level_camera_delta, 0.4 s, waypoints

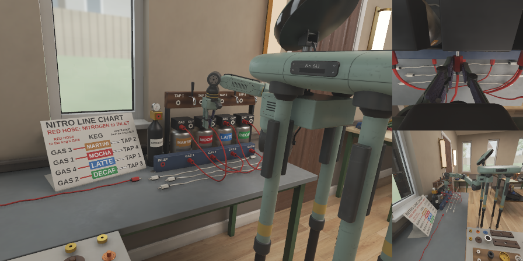R 79 310 1323, -6 99 11, 87 0 50, 19. Base. Camera 1271, 1 25 97, 100 -5 0

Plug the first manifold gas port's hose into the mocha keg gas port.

R498500503501500501481 B500500500
